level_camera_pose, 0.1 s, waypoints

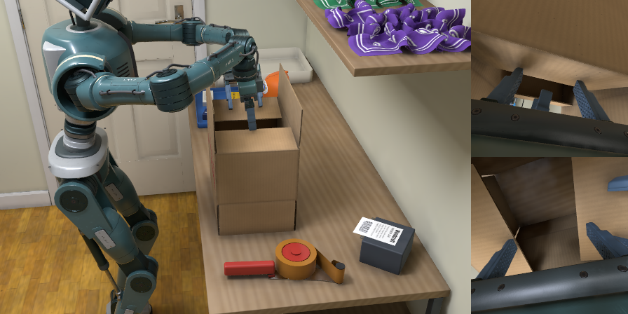R 32 729 1402, 11 99 1, -7 0 100, 110. L 19 741 1503, 10 76 -64, 99 0 16, 80. Base. Camera 1828, -1 53 85, 100 1 0
R508682601511599501493500600110 L505685626510576436599500516080 B500500500

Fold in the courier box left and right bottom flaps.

R508684601513599502492499600109 L505683627509576436599501516080
